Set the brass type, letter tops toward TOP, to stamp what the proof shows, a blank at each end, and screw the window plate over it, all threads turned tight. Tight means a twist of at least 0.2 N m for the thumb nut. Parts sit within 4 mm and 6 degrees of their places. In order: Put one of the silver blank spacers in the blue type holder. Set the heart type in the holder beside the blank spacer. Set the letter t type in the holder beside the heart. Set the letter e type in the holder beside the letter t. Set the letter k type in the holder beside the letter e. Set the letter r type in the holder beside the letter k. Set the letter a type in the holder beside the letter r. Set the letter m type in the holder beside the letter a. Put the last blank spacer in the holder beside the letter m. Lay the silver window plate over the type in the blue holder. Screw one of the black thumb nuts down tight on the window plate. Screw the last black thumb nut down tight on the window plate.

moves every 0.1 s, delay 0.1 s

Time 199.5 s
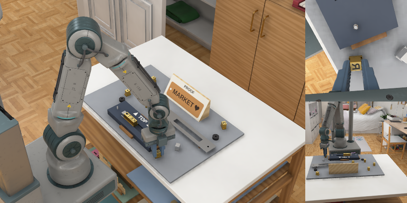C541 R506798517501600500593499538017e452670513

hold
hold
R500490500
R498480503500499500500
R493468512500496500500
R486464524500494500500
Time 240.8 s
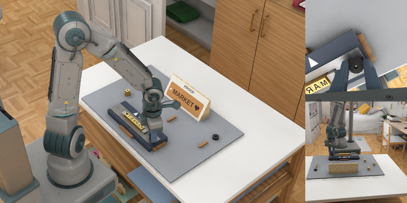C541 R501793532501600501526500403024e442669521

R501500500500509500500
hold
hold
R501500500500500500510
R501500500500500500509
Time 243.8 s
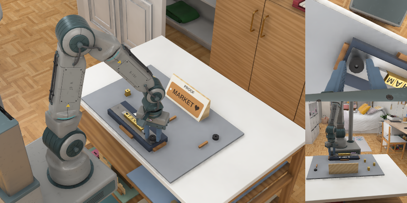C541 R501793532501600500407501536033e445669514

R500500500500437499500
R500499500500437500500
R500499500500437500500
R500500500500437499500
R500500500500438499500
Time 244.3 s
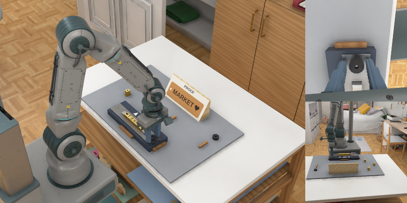C541 R501793532501600501435501424033e446669512

R500500500500441499500
R501500500500458499500
R500500500500477500500
R500500500500488500500
R500500500500491500500
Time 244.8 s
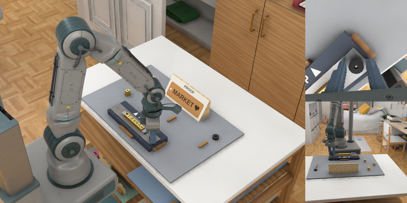C541 R501793532501600501503501400033e446669511

R500500500500491500500
R500500500500491500500
R500500500500491500500
R500500500500491500500
R500500500500491500500e503499495
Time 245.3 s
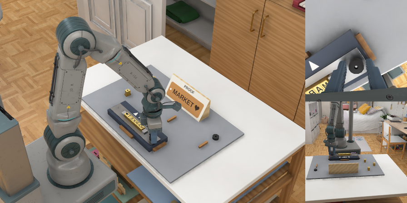C541 R501793532501600501520501402033e446669510

R500500500499491500500e505500490
R500500499500491500500e506500486
R500500499500491500500e506501485
R500500500500490500500e507501484
R500500500500489500500e508502482
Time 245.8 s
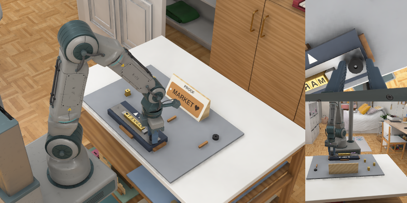C541 R501793532501600501535500407033e449669506

R500500500500487500500e510502479
R500500500500486500500e511503477
R500500500500485500500e511504476
R500500500500487500500e509504479
hold
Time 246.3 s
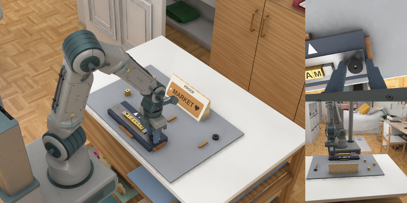C541 R501793532501600501557500418033e454670495

R500500501
hold
hold
R500500500500500500467
hold
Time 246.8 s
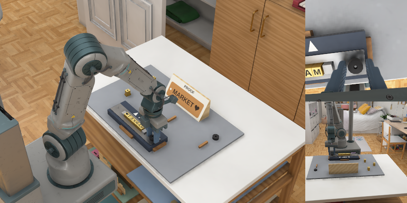C541 R501793532501600501560500420032e455671492

hold
hold
R500500500500506500500e500500497
R500500500500523500500e500500499
R500500500501540500500
R500500500500553500500
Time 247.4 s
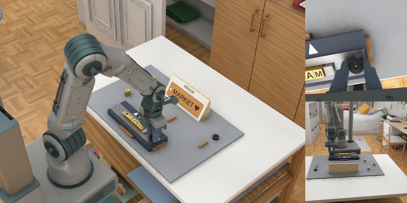C541 R501793532501600501549500413024e455671492

R500500500500560500500
R500500500501563500500
R500500500501563500500
R500500500501562500500
R500500500501562500500
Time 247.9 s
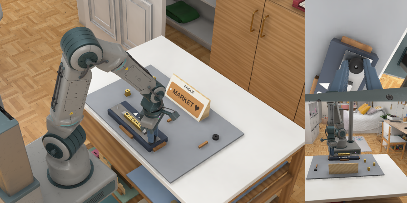C541 R501793532501600500460501408024e452669499

R500500501501563500500
R500500501501563500500
R500500501501563500500
R500500501501563500500
R501500501501563500500
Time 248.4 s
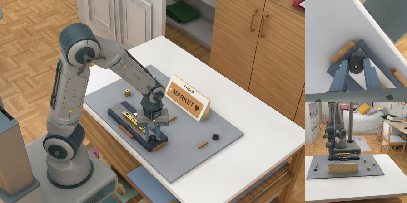C541 R501793532501600500400501507024e450669503

R501500501501563500500
R501500501501563500500
R501500501501563500500
R501500501501562500500
R501500501501562500500
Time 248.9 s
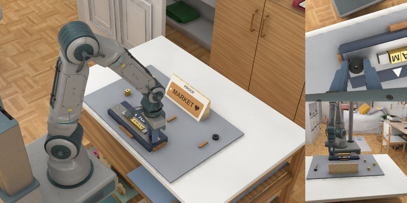C541 R501793532501600500463501593024e449669505

R501500500501563500500
R501500500501563500500
R501500500501563500500
R501500500501563500500
R501500500501563500500
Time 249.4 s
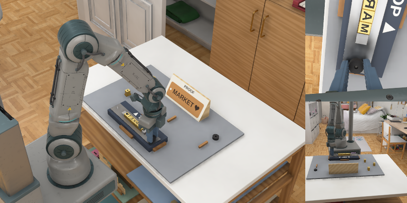C541 R501793532500600500566500575024e448669507

R501500500501563499500
R501500500501563499500e499499499
R501500500500563500500
R500500500500563500500
R500500500500555500500
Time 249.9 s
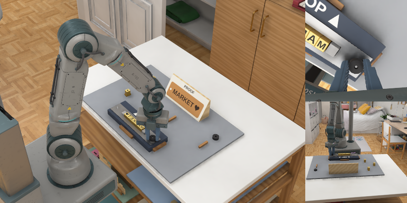C541 R501793532501600501596499473024e448669507

R500500500500535500500
R500500500500518500500
R500500500500510500500
R500500500500509500500
R500500500500509500500
